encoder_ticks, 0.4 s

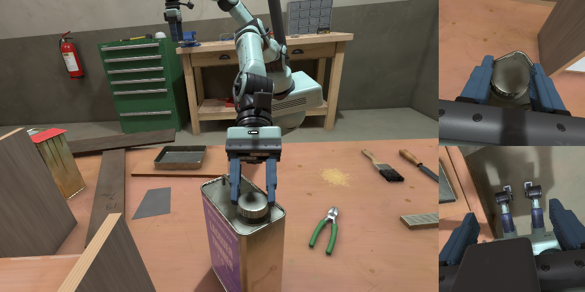R joints -42 29 -4 57 -21 97 34, 363 3 486, 0 0 -100, 0 -100 0, 94. L joints 69 44 -24 51 -131 -13 -24, 35 938 269, 6 82 -57, 100 -7 -1, 48. Torso joints 162. Camera 41 1247 520, 12 -89 -45, -99 -9 -8
1572,2373,2004,2701,1809,3151,2438,94,2836,2552,1775,2623,558,1895,1771,48,162

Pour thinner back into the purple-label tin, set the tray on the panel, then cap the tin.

1572,2374,2004,2699,1809,3152,2438,94,2773,2584,1608,2621,795,1842,1654,38,161
